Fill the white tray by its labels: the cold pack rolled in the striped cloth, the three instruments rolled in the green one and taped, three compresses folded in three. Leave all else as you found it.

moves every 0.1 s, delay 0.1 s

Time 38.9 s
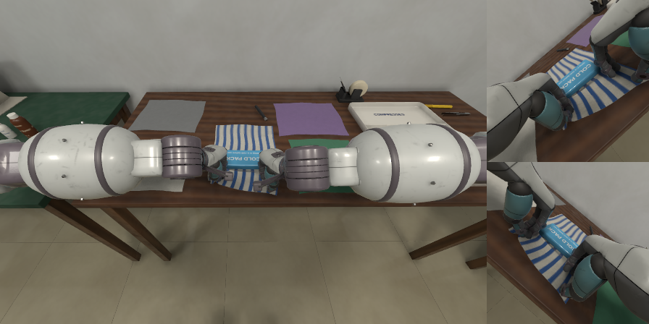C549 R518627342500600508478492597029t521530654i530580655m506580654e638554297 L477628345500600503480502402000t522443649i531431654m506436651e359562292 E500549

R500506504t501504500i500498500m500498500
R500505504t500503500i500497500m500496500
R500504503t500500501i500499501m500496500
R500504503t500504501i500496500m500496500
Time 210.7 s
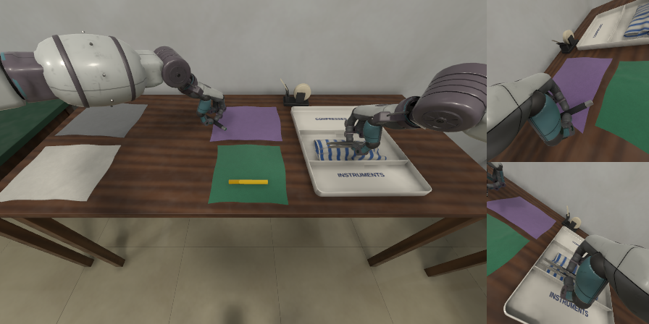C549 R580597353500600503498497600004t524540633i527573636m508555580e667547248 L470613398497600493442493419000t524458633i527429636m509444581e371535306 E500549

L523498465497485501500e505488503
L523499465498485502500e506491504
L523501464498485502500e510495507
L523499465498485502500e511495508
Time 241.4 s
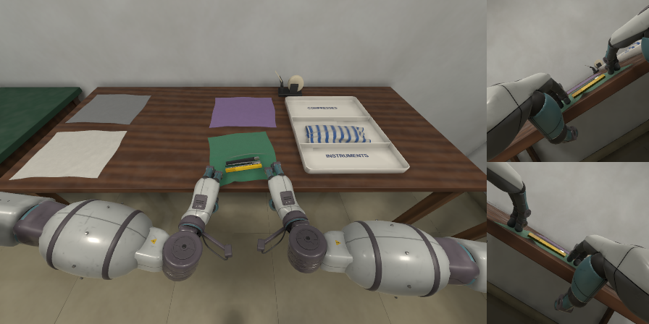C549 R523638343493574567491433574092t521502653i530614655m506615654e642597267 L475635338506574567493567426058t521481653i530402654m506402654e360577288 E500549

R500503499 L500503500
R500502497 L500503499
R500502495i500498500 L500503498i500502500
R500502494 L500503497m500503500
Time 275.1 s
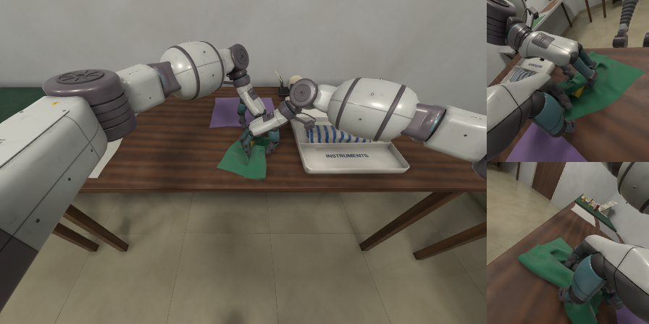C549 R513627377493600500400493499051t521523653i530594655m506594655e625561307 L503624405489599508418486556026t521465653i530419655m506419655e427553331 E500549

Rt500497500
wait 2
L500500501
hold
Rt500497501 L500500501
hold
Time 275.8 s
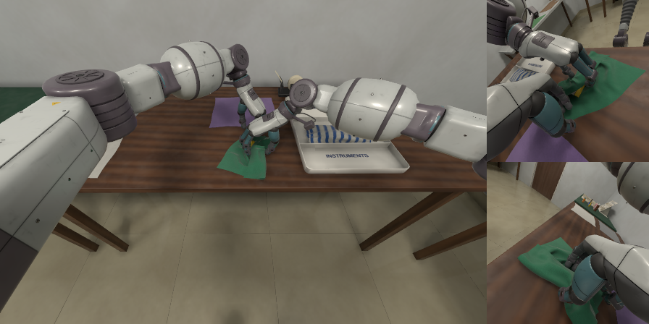C549 R513627377493600500400493499051t521522653i530594655m506594655e625561307 L503624405489599508418486556026t521465653i530419655m506419655e426553331 E500549

hold
L500503501
R500503500 L500506500
L500508500
R499503500 L500507500
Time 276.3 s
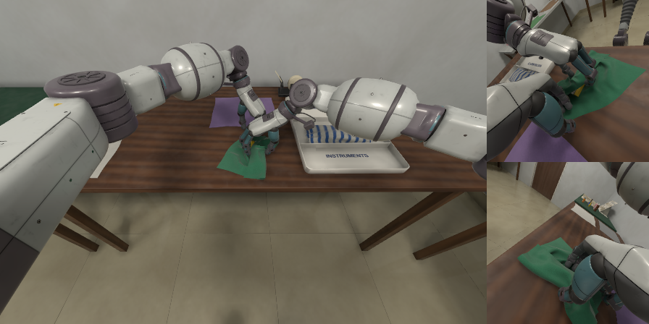C549 R513627377493600500400493499052t521522653i530594655m506594655e625561307 L503626405489599508418486556026t521465653i530419655m506419655e427553331 E500549

L501507500
L501507500
L500505500
hold
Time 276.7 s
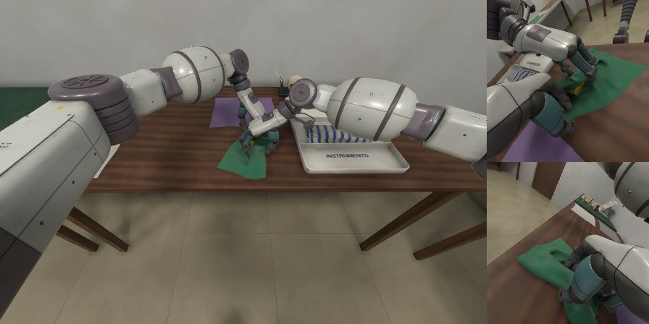C549 R513627377493600500400493499053t521521653i530594655m506594655e625561307 L503628405489599508418486556026t521465653i530419654m506419655e427555331 E500549

hold
L498503500500499500500
L495503500500497500500
L492503499500494500500
Rt501499500 L490503499500492500500
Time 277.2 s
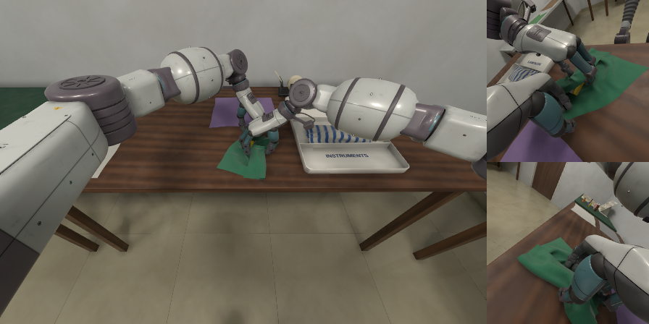C549 R512627377493600500400493499052t521521653i530594655m506594655e625561307 L503628405489599508417486554026t521465653i530419654m506419655e426555330 E500549

L488503499500491501500
L487503498500490501500e479498496
L486503498500489500500i500499501e476496495
L485503498500489500500
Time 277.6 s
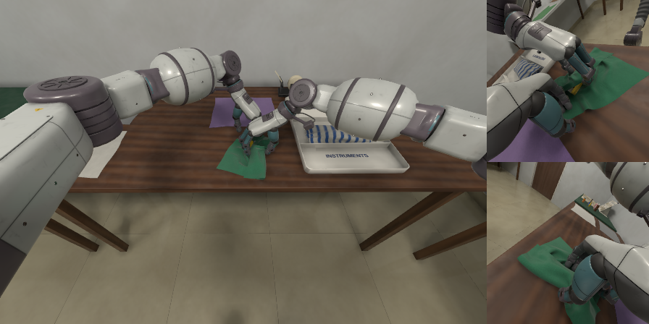C549 R512627377493600500400493499052t521521653i530594655m506594655e625561307 L498628404487599506410486542026t521465653i530419654m506419655e418555329 E500549

L484503498500489500500
L484504497500489500500
L485504498500489500500i500501500
Rt501500500m500500499 L485504498500489501500
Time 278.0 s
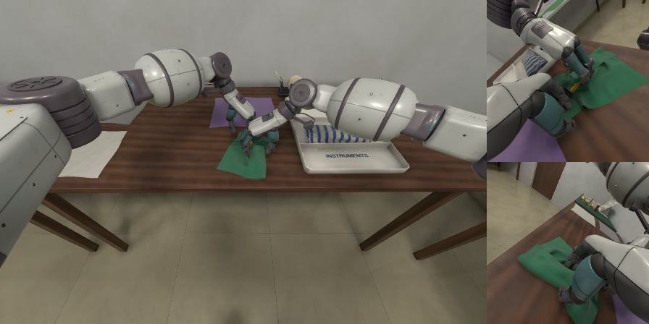C549 R513627377493600500400493499053t521521653i530594655m506594655e625561307 L492628403487599504405487527026t521465653i530418655m506419655e409554326 E500549

L485504498500488501500
L486504497500488501500
Rm500499500 L485504498500489500500
L485504498500489500500e480495492
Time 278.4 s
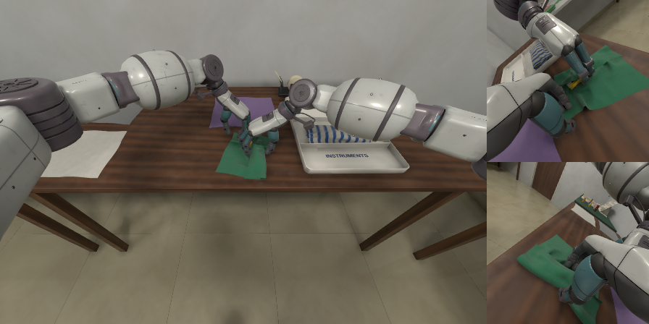C549 R513627377493600500400493499053t521521653i530594655m506595654e625561307 L487628402486599502402486511026t521465653i530419655m506419655e400553323 E500549

L485504498500489500500i500501499
L486504498500489501500
L488504498500491501500
Rt501501500 L489503498500492501500
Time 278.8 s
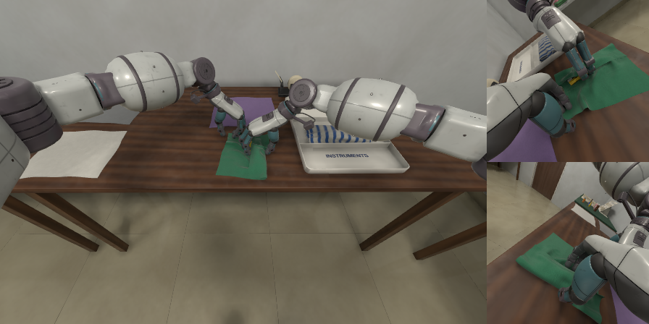C549 R513627377493600500400493499052t521521653i530594655m506594654e625561307 L482628401487599500401486496025t521465653i530419654m506419654e393551320 E500549

L491503498500493500500
L492503499500494500500
R499503500
hold
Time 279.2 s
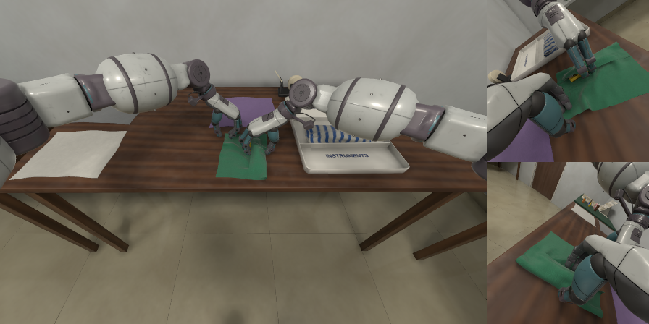C549 R513627377493600500400493499052t521521653i530594655m506594654e625561307 L479628400487599499402487488026t521465653i530419654m506419654e388551318 E500549

Rt502501501 Li500500501
hold
R500502500t502500501i500501500m500502500
R499499500
R499495500
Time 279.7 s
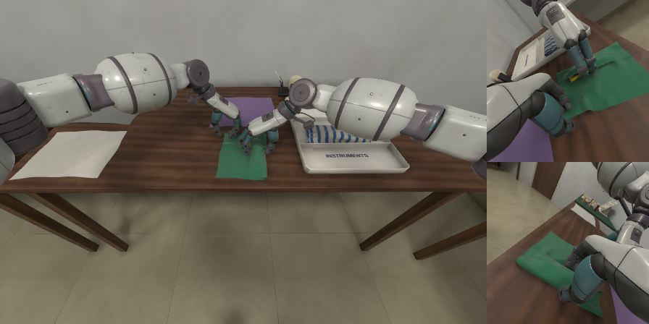C549 R512627377493600500400493499052t521521654i530594655m506594654e625561307 L479628400487599499402487487025t521465653i530420655m506419654e388551318 E500549

R499487499500503499500t500499499
R499481497500506496500t499501499i500499500m500498500
R499481492499510494500 Li500498500
R500487489499513494500t499502500i500498500m500499500e507478498
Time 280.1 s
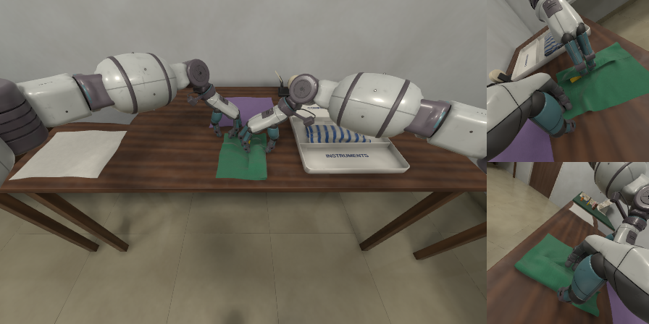C549 R512622376495600501400495503054t523521653i530595655m506595654e625558307 L479628400487599499402487487025t521465653i530420655m506419654e388550317 E500549

R501493486498515495500e510480495
R502498485498515497500t500505500i500496500m500499500e511485493
R503500484498516497500t499500500i500499500m500501500
R503500483499516497500t500503500i500497500m500498500
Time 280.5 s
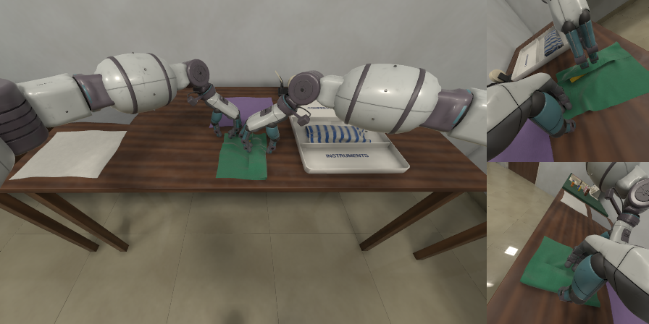C549 R513618371502600499403503523049t522524653i530592655m506594654e629550305 L479627400487599499402487487025t521465653i530420654m506419654e388550318 E500549

R503500482499516497500t499500500i500499500m500499500
R504501481498516497500m500499500 Li500498501
R503500481498517498500t500504500i500497500m500499500
R504501481498517497500t500501500i500499500
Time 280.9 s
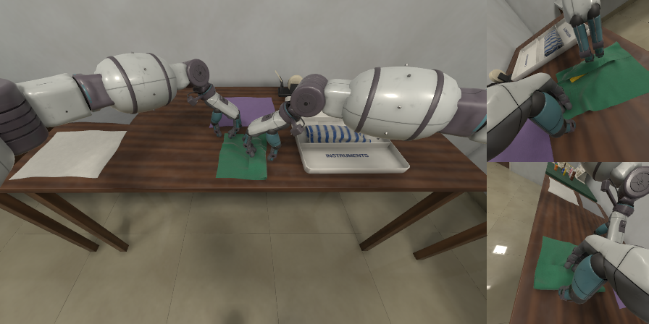C549 R515618363506600496411507545046t521525653i530590655m506593654e633546302 L479627400487599499402487487025t521465653i530420654m506419654e388550317 E500549

R503501482498516497500m500500501e506494495
R502500483498516497500t500503499i500497499m500499500e502494498
R501500484499517497500t500501500i500499500e501497499
R501502484499517497500t500502500i500498500m500495500
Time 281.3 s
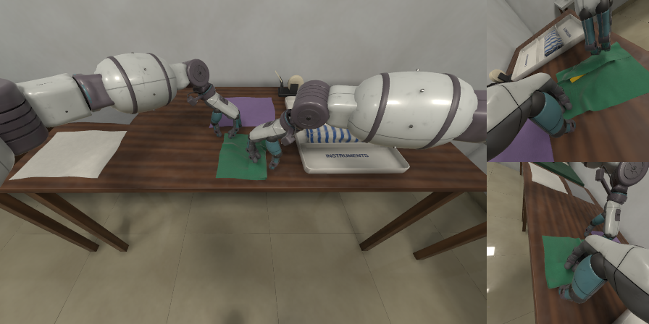C549 R516618355508599492424511564043t521527653i530588655m506592655e636544300 L479628400487599499402487487025t521465653i530420655m506419654e388550317 E500549

R499507484499516498500m500499500 Li500497500
R498512485499516499500t500505499i500497499m500498499
R497516489499513500500t500501500i500499500m500498500
R498517493500509500500m500499500e497509502
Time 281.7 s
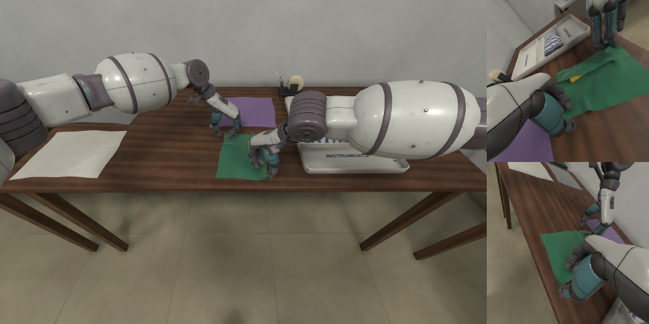C549 R516621349508599489442514580038t522529653i530586654m506590654e636547300 L479628400487599499402487487026t521465653i530419654m506419654e388551318 E500549

R499515497500505500500t500503500i500498500m500499500e497506502
R500512499t500499500i500501500m500498500
R500507500t500501500i500499500m500499500
Rt500498500i500502500m500499500
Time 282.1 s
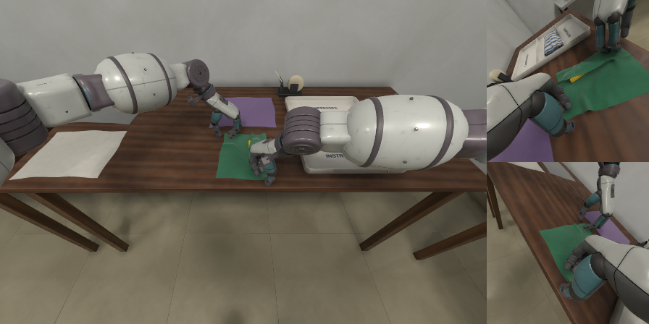C549 R515627347507599488450514585034t522532653i530585654m506588654e635550300 L479628400487599499402487487026t521465653i530419654m506419654e388551317 E500549

Ri500502501m500499501
Ri500503501 Li500498501
hold
R501504500 L499503499500499501500
R502505501499499499500 L498503499500498501500
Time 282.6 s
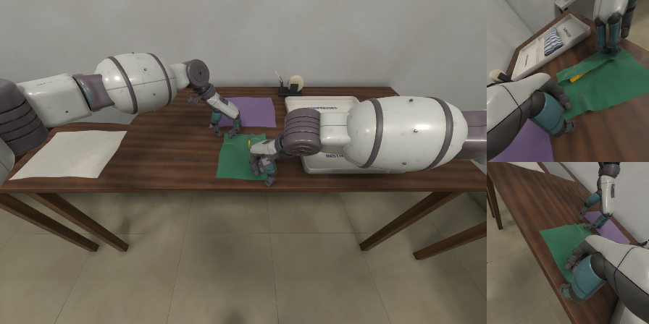C549 R515627347507599489450513585035t521530653i530585654m506586655e635550300 L479628400487599499402487487026t521465653i530419655m506419654e388551318 E500549

R504505502499496499500i500504501 L497504498499497501500
R507505504499494500500 L495504497499495500500
R511505506499492500500m500501500 L492504494500492500500
R513505507499490499500i500505501m500502501 L490504492500489501500e483492491
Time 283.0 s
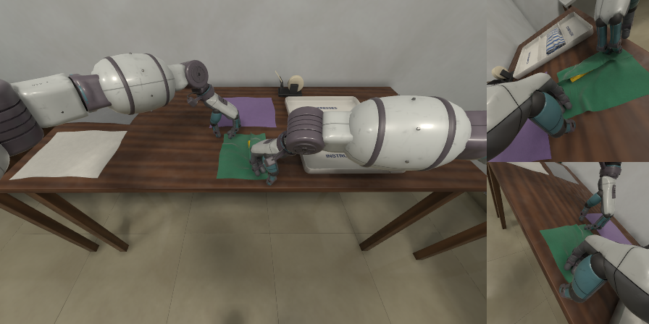C549 R517627348507599489445513582035t521530653i530585654m506585654e636550299 L478627399487599498403487482027t521465653i530417655m506419654e386550317 E500549

R514505509500487499500 L489504490500487501500i501501500e482490490
R516505511500486499500m499502500 L488504490499485501500e482491489
R517505513499485499500 L487505488499484500500i500502500e480491487
R517505515499483499500 L487505487500483500500
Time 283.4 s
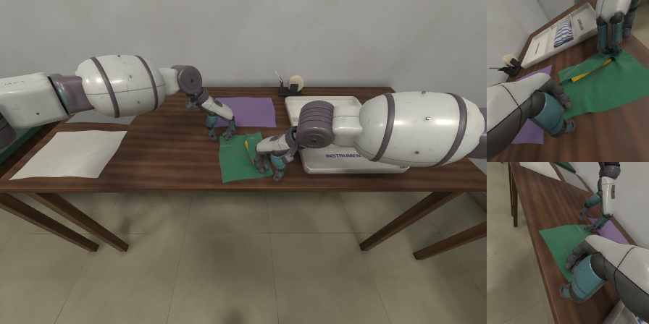C549 R522627351509599491431513571036t522530653i530586655m506586655e640548296 L473627395488599495408487463026t521465653i531418655m506419654e379547313 E500549

R517505517499483499500 L488504485500483501500
R516505518499483499500 L489504484499483501500i500501500
R515505519499483499500e498496503 L491504483499483501500
R513505519500483499500m501500500 L492504483499483501500
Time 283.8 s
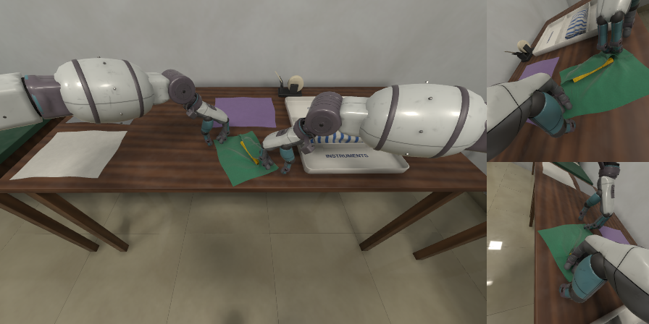C549 R528627358511599493415513552037t522530653i530586655m505587654e641546294 L469627389489599492419487442026t521465653i530419655m506419654e372543307 E500549

R512505520500483499500 L493504483500483501500
R510505520500484499500 L494504483500484500500e488492490
R506505514500490499500i499503500m500499500 L496504489499489500500
R503505506
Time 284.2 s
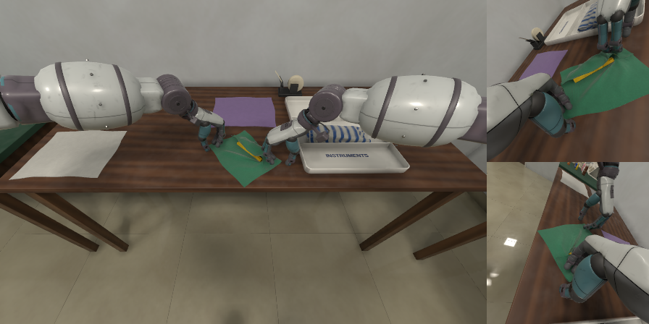C549 R532626365512599496406512531037t522530653i530587655m506587654e640546296 L467627382492599491434488426026t521465653i530419655m506419654e366539303 E500549

hold
Li500500499
hold
R501504502500499499500i500502501 L499504499
R502505506500496499500 L500504495500496501500
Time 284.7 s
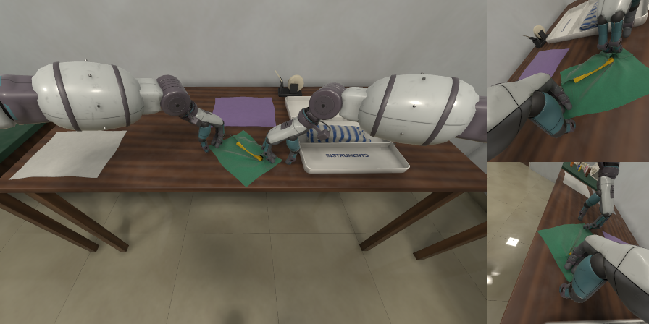C549 R532626365512599496405513530036t522530653i530587654m506586654e639546296 L467627382492599490436487425025t521465653i530420654m506419654e365539302 E500549

R502505511500492498500 L500504491500492501500
R503505516499489499500e489501511 L500504487499489501500i500499501
R504505518500486499500 L499504485499486500500
R504505521500485499500 L500504483499484500500
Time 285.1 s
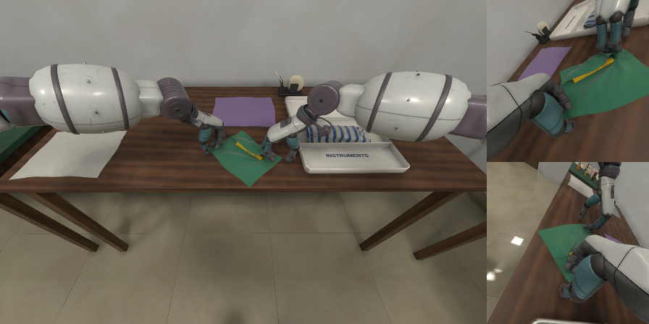C549 R533627369513599497403513520036t522530653i530586654m506586654e636547299 L467627379492599489443487419025t521465653i530419654m506419654e364539301 E500549

R503505521500484499500 L500504482499483501500
R502505523500483499500 L501504481499483501500
R502505523501483499500 L502505482500483501500
R500505523501483498500m500500501e477503519 L503505482499483501500e502502502
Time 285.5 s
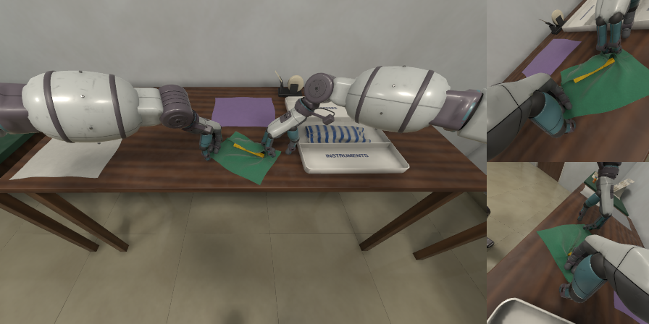C549 R534627377513599500401513498036t522530653i530586654m506586654e630550305 L468627372495599488463487408026t521465653i530419655m506419654e362540299 E500549

R498505523501483498500i500503501e474501520 L505505482499483501500e504502505
R497505523500483498500e472502521 L506505482499483501500e507503506
R496505522500483499500m499501500e472504519 L507505483499483501500e508504508
R495505521501483499500e472504518 L508505484499484501500i500501501
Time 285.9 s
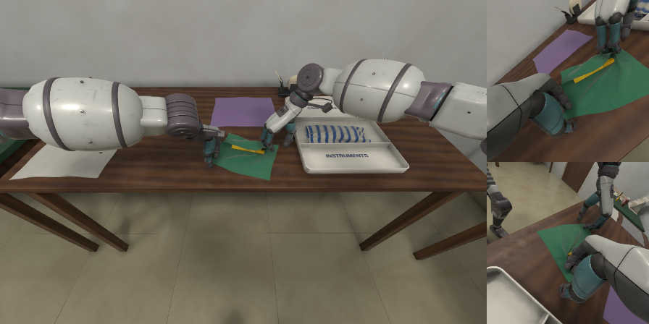C549 R533627386513599503404513474036t522530653i530586655m506586655e621551312 L470627365499599488487488402026t521465653i530419655m506419654e363541300 E500549

R494505520501485499500e472501518 L508505485499485500500
R494505518501486499500m500501500e473502516 L508505486498486500500
R494505516501488498500i499502501 L507505488498488501500
R495505513501491499500 L507505491498491501500
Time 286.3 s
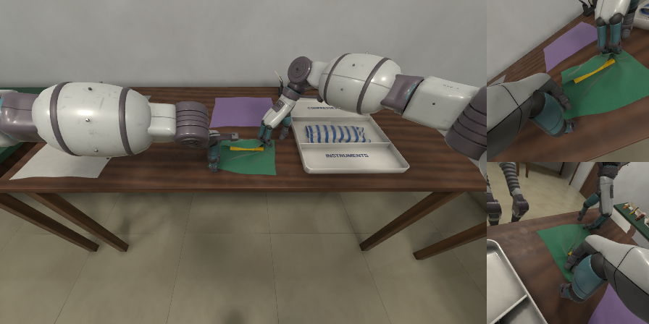C549 R530627393511599505412512454036t522530653i530586655m505586655e610552319 L473627359502599488508488401026t521465653i530419655m506419654e366542303 E500549

R496505509501494499500 L505505494499494501500i500500499
L503505496i500499499
L501505498498499501500
R500505502501499499500m501500500
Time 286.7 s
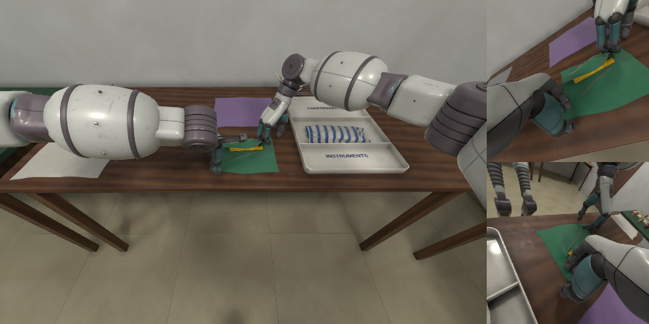C549 R529627396511599507417513446036t522530653i530586655m505587655e604553322 L475628356503599488517488402025t521465653i530420655m506419654e369543306 E500549

Ri500503500
L500504500499500500500
hold
Rm499500500
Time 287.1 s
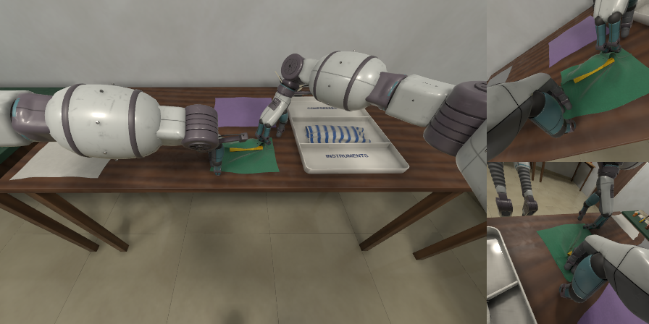C549 R529627396511599507418513445036t522530653i530586655m506586655e603553322 L475628356503599487518487403026t521465653i530419654m506419654e370543306 E500549

Ri500503501
hold
R501501502 L500502499
R501496502 L500500499i501499501
R500489501501501500500i500503500 L500497500
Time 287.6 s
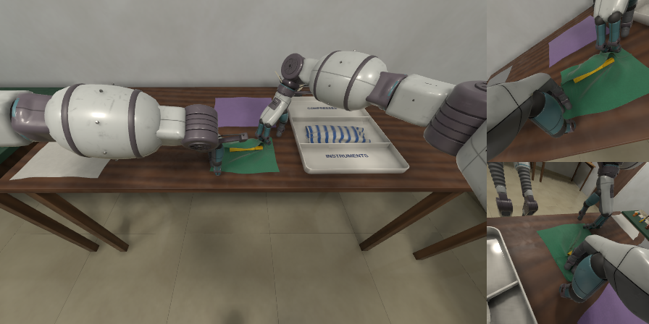C549 R529627396511599507418513445036t522530653i530586655m505586655e604553322 L475628356503599487518487403026t521465653i530419654m506419654e370543306 E500549

R499483500501502500500t500499501m500501500 L500494500t500501500i500498501m500499500
R500484498501507500500t500499500i500499499e509489497 L500493500500502500500
R501489496500513500500t500499500 L500495499500503500500i499500500
R503493493500517500500t500499500i500499500m501501500 L500497499500504500500t500502500i500499499m500498500
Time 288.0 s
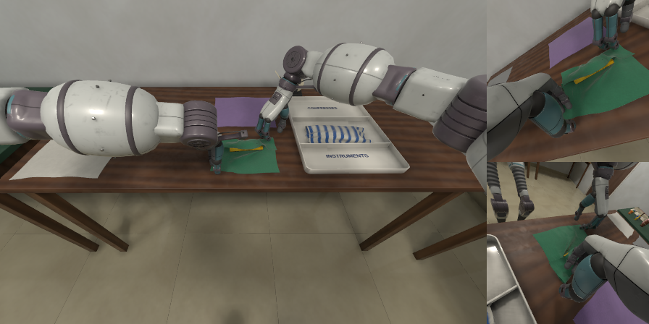C549 R529621396512599508415514449039t521529653i530589655m505587655e606550321 L475626356502599487517486402027t521466654i530418655m506418654e369542305 E500549

R503494490500519500500 L500498500500504500500t500500499i500501499m499500500
R504495487500519501500t500498500i500501500m500502500 L500498500500504500500t500503500i500498500m500497500
R503496484500518501500t500499500m500501500e527494483 L499498500500504500500t500501500i500499500m500499500
R504497482500518501500t500498500i500502500m500502500e526493483 L499499499500505500500t500504500i500496500m500497500
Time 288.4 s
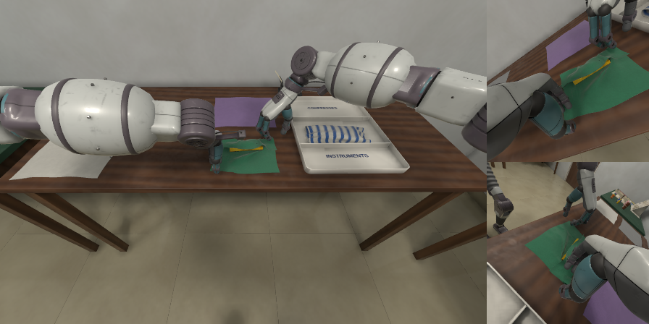C549 R530618391514599504404514475041t521528653i530588655m506589655e615548316 L475624355501599487511486402030t521467653i530417655m505416654e368542304 E500549

R504496481500519501500t500499500i500501500m500501500e526493482 L500499499500505500500t500501500i500499500m500499500
R504498481499519501500t500498500i500502500m500502500e524494482 L500499500500504500500t500503500i500497500m500497500
R503499482499518501500t500499500i500501500m500501500e521493484 L500500500500504500500t500501500i500499500m500499500
R502499484500518500500t500498500i500502500m500502500 L500500500500504500500t500503500i500497500m500497500
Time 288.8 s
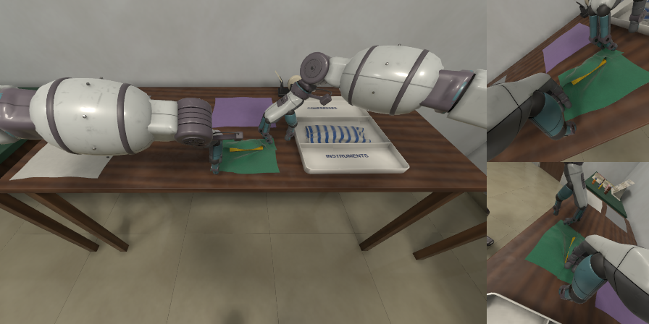C549 R531618383514599500401514502044t521526653i530590655m506590655e625545309 L475624356500599487505487401035t521470653i530414655m506414655e367541303 E500549

R501500485500518500500t500499500i500501500m500501500 L500500499499504500500t500501500i500499500m500499500
R499499486500518501500t500498500i500502500m500501500 L500499500500504500500t500503500i500497500m500497500
R499500486500519501500t500499500i500501500 L500499500500504500500t500501500i500499500m500499500
R498501486500519500500t500498500i500501500m500501500e512491489 L500500500500503500500t500503500i500497500m500497500
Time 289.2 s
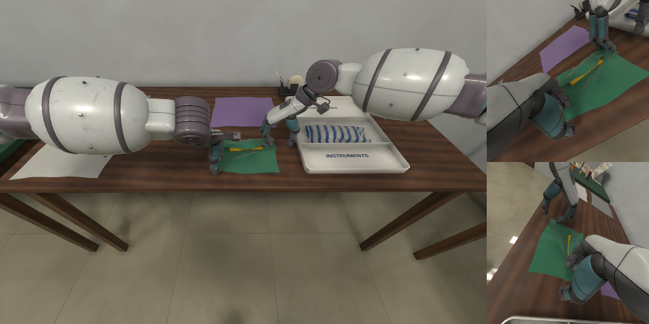C549 R532617377513599496405514527047t521525653i530592655m506592655e633542303 L475623355499599486499486401040t521472653i530412655m506411655e366541302 E500549

R498501487500518500500e509490491 L500500500500503499500t501501500i500499500m500499500e497495498
R497501487500518500500t501498500i500501500m500502500 L499500500500503499500t501503500i500497500m500498500e499497498
R497501487500518500500t501499500m500501500 L499499501500503500500t500501500i500499500m501500500e498498498
R497502487500519500500t500498500i500502500m500502500 L500501500500503500500t500503500i500498500m500498500e499500499
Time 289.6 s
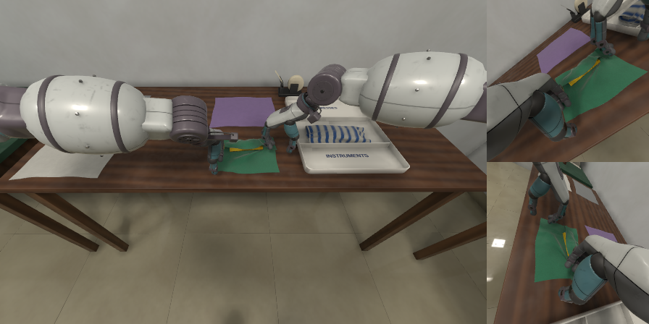C549 R531617372512599493416514552050t521523653i530593655m506593655e637538299 L475623355499599486494486401044t521474653i530409655m505409655e365540302 E500549

R496502487500519500500t500499500i500501500m500501500 L500500500500504500500t500501500i500499500m500499500
R495502487500518500500t500498500i500502500m500502500 L500500500500504500500t500503500i500498500m500497500
R495502487500518500500t500499500i500501500m500501500 L500500500500503500500t500501500i500499500m500499500
R495503487499519500500t500498500i500502500m500501500 L500500500500503500500t500503500i500498500m500497500
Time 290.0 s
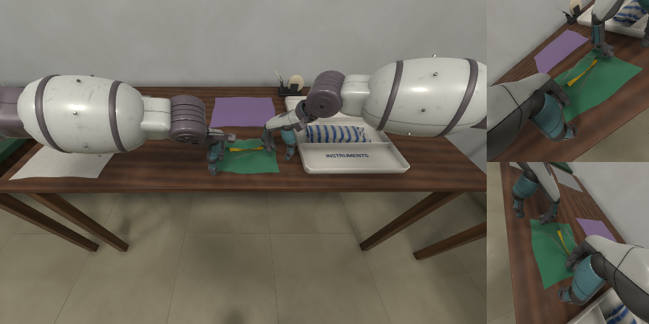C549 R529618366510599490432514572053t521522653i530594655m506595655e639537297 L475623355498599486489486402048t521476653i530408655m506407655e364539301 E500549

R496503487499519500500t500499500i500501500 L500500500500503500500t500501500i500499500m500499500
R495503488500518500500t500498500i500501500m500501500e498501502 L500500500500503500500t500503500i500497500m500497500
R495504488501518501500t500499500e498500502 L500501499500503499500t500501500i500499500m500500499
R494506487501518501500t500499500i500501500m500502500e497505503 L500501499501503499500t500503500i500497500m500498500
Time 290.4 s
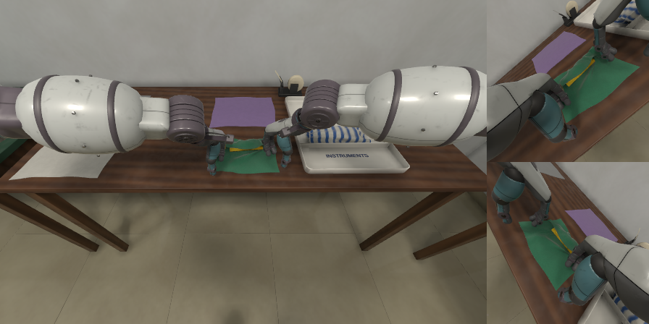C549 R527619361506599488454514588055t521520653i530596655m506596655e639538297 L475623355498599487485486402053t521478653i530405655m506405655e364539301 E500549

R494510485501518502500t500499500e498511502 L500503499502503498500t500501500i500499500m500499500
R495513489502515502500i500501500e496513503 L500505500502502498500t500503500i500498500m500497500
R497517494501511501500e496511504 L500508500502502498500
R498515498501506500500 L500509500m500499500
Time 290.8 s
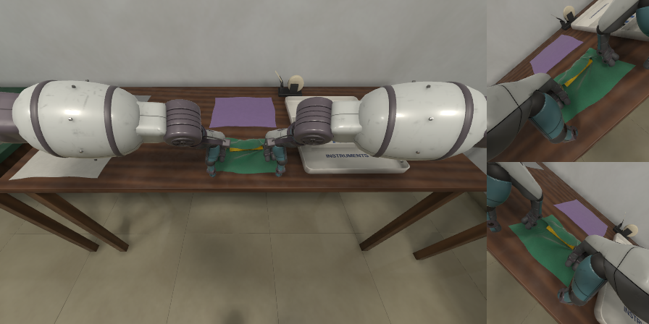C549 R525623356501599489475510596057t521519653i530596655m506597655e638541298 L475625355500599489481489402057t521480653i530404655m506403654e362540299 E500549

R499514499500502500500 L499510500
R500508500 L500507500
R501506499 L500504500
Ri500501500
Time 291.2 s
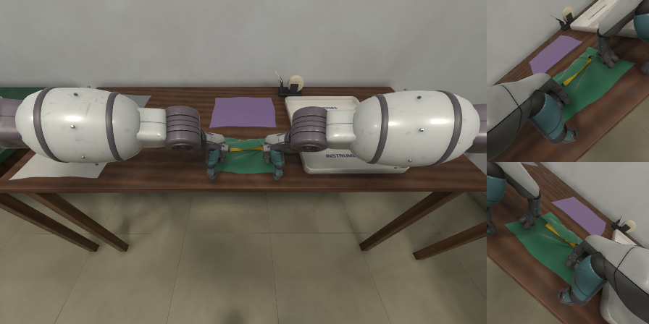C549 R524627356500600491479509597057t521519653i530596655m506597654e637544299 L475627356500600490480491402058t521481653i530403655m506403654e362543299 E500549

R501506500i500501500
Li500499500
R501505499i500502500 L500503499m500499501
R501503497 L500502497
R501503495 L499502495i500499500
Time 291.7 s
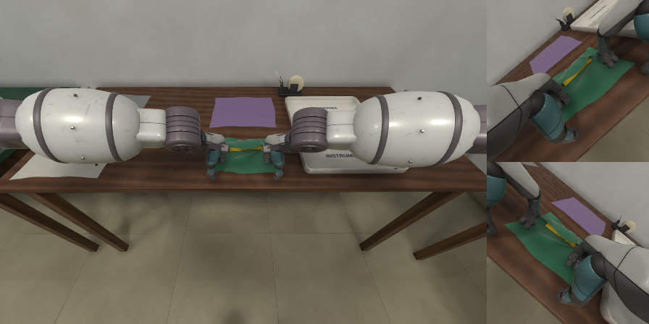C549 R524627356500600491478509597057t521519653i530597654m506597654e637544298 L475627355501600491480491402058t521481653i530403654m506403654e362543299 E500549

R501503492 L499502493
R501503490 L499502491
R501503488 L499502489
R501503488i500500501 L499503488
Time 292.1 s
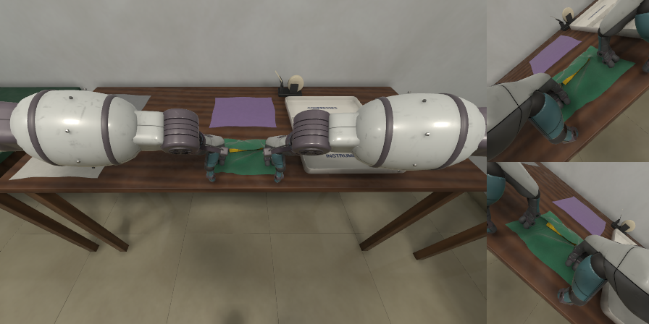C549 R525626353500600491479509597058t521519653i530598654m506597654e638544297 L475627352500600491480491402059t521482653i530402654m506402655e361543298 E500549

R501503488 L499503488e498498498
R501503489i500499501 L499503488
R501504489i500498500 L500503488i500501500
R501504488499500500500e501499498 L500503488
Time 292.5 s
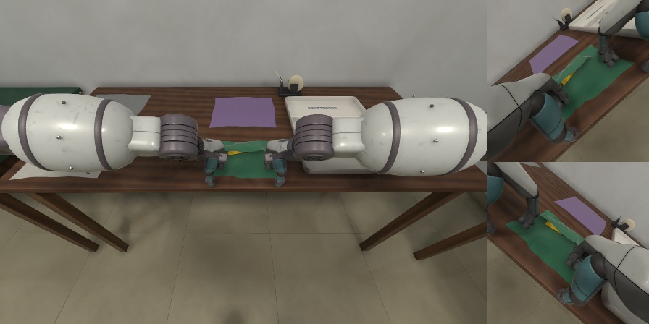C549 R525626349500600491479509597059t521519653i530599655m506598655e639545296 L474627348500600491480491402059t521482653i530402654m506402655e360543296 E500549

R501504487500500500500i500497499 L500503488501500500500
R501505487503500499500 L499505488504500501500
R500506487506499499500m500499500 L499506487507500501500
R500507487510500500500 L500507486509499500500
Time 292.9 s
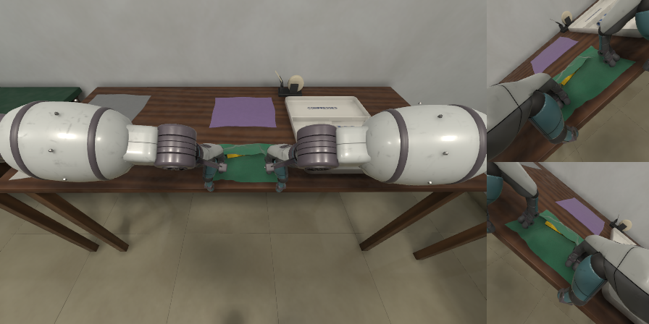C549 R525627344500600495479505598057t521519653i530596654m506598654e641545294 L474627343500600496480496402059t521482653i530403655m506402655e358544295 E500549

R500508487512501500500i500501500 L500508487512498500500m500501500
R500509487514502501500m500499501 L500509488514498500500e499517497
R500510487515502501500 L500510488515498499500
R500511487516502501500e500522495 L500510488516498499500
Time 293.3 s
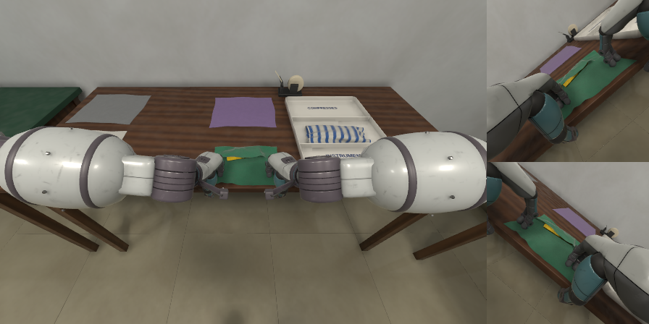C549 R525629341500599512480488597058t521519653i530597654m506598655e643552292 L475629339500599512482511402059t521482653i530403654m506402655e357550293 E500549

R499511488516502501500 L500510487516497499500m500502500
R499511489515502502500m500496499 L500511488516497498500
R499511490515502503500m501495499 L501511490517498497500m500503500e503528496
R500512490516502503500 L501511490517498497500
